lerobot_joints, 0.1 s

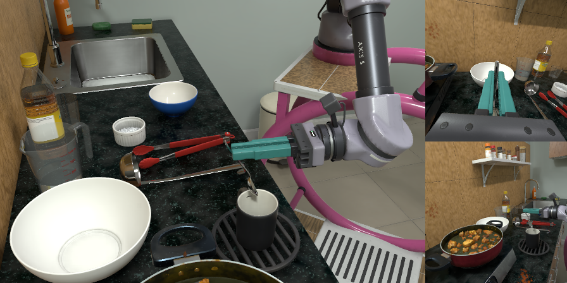R joints -98 58 17 91 -143 108 -70, 217 630 234, 84 54 -9, 54 -84 0, 7. Camera -32 1160 640, 41 -73 -55, -87 -49 0
{"j1.pos": -97.7, "j2.pos": 57.7, "j3.pos": 17.2, "j4.pos": 90.8, "j5.pos": -142.9, "j6.pos": 108.1, "j7.pos": -69.9, "grip.pos": 9}

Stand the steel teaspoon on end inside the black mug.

{"j1.pos": -98.7, "j2.pos": 60.8, "j3.pos": 16.3, "j4.pos": 89.9, "j5.pos": -143.2, "j6.pos": 108.7, "j7.pos": -67.9, "grip.pos": 0}
